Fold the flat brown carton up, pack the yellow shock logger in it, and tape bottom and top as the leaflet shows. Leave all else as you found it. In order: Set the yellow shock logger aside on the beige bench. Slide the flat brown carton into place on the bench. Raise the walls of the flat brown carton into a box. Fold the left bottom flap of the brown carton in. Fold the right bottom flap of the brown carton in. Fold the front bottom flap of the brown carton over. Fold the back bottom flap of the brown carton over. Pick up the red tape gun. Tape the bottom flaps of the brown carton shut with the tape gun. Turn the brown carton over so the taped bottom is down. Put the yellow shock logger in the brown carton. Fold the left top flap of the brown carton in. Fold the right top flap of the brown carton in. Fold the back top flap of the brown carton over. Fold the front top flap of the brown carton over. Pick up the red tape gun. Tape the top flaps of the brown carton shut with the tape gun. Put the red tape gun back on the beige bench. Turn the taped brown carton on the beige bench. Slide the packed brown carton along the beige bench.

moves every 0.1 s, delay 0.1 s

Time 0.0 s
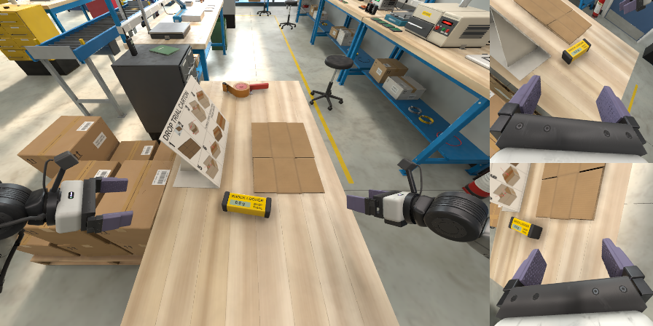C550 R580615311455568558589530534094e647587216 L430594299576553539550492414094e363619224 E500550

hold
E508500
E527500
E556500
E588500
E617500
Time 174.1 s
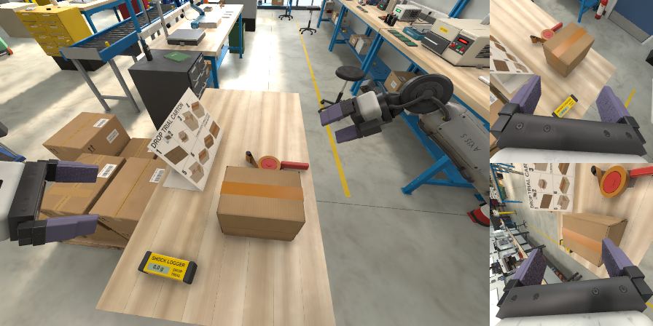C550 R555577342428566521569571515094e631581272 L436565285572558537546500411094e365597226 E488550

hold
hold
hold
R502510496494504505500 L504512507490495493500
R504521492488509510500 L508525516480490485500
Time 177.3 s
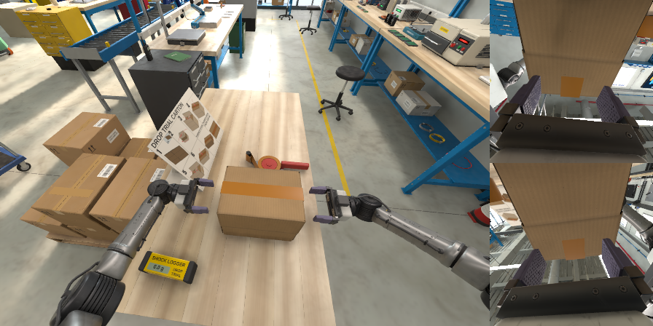C550 R557643321400500508492507401094e637610250 L467643329600500491509493599094e411628253 E488550

R482505503496500500500 L519505500496500500500
R467509505493500501500 L535509499492500500500
R472506504494500501500 L530507499
R487502502 L514502500
R493501500 L507500500
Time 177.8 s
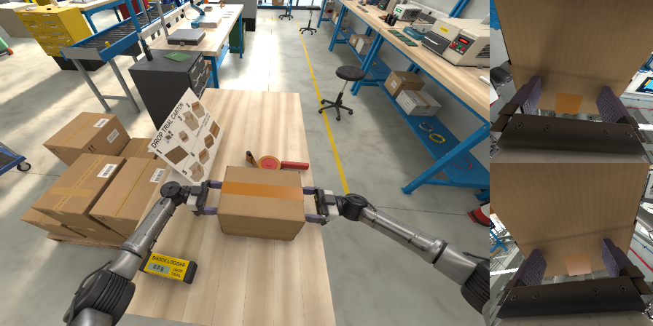C550 R547645323400500508492500400094e632614254 L477645328600500491509500600094e416630254 E488550

R494499500 L506499499
R496493500 L504493499
R497485499501499500500 L503485500501499500500
R498477499506499500500 L504477500506499500500
R498472498513500499500 L505472500513500499500
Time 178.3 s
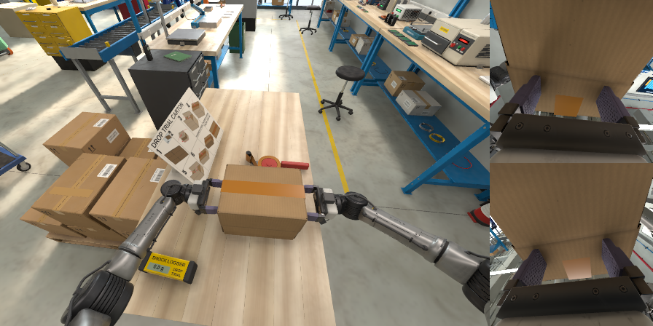C550 R546641323400500509491501400094e633613254 L479641328600500491509498600094e415629254 E488550

R499472497526500498500 L505472500525500497500
R499475497537499497500 L506474500536500496500
R499484497545499496500 L505484499545500496500
R498494497550500496500 L505493499549500495500
R499505497551500495500 L505504499551500495500
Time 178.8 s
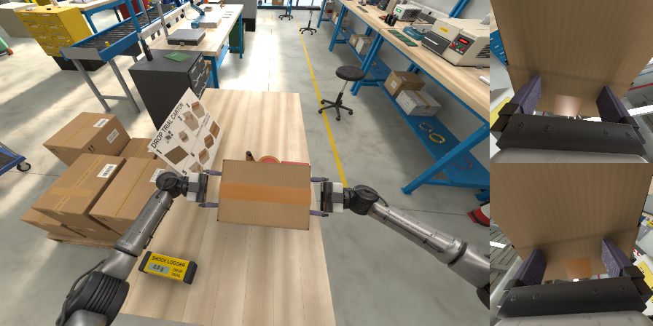C550 R546630322401500510492559419094e636610251 L480630328600500490508441580094e413629253 E488550

R499511497551500495500 L506510499551500495500
R499516498551500495500 L506515499551500494500
R499518498552500494500 L505516499551501494500
R499517498552501494500 L506515498551501494500
R499514498551501495500e490520490 L506512498551501494500
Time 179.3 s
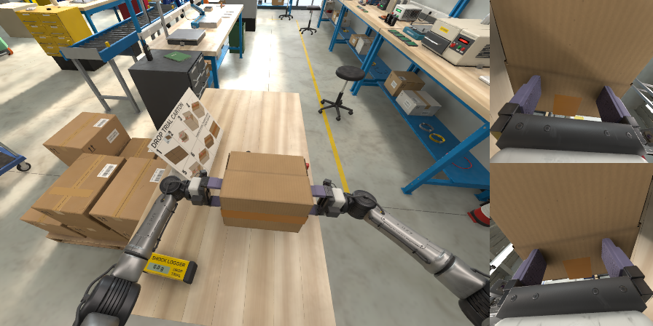C550 R547636321401500510500600502094e632621246 L481637327599501490500400498094e419633252 E488550

R499512498551501494500e490519491 L506510498551501494500
R499510499551501494500 L506509499551501494500
R499513498551501494500 L506512499551501494500
R499517498550501494500 L505516498551501494500
R498524499547501495500 L505523498547501494500
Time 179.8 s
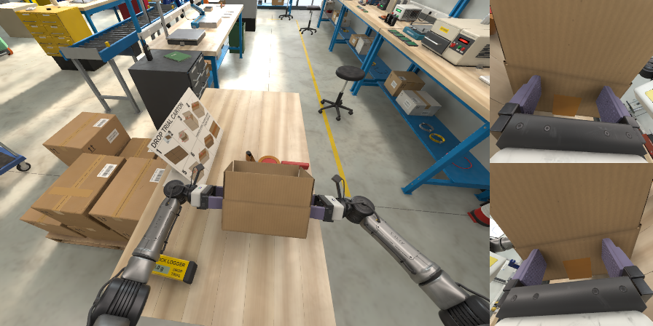C550 R548643319401500511509556582094e626632240 L482643327599500489491444418094e424636251 E488550

R498528500542501495500 L504527499542501495500
R497525501531501496500 L504524499531501497500
R497519501519501498500 L504518499519501498500
R497514501509501499500 L504514500509501499500
R497510501 L504510499
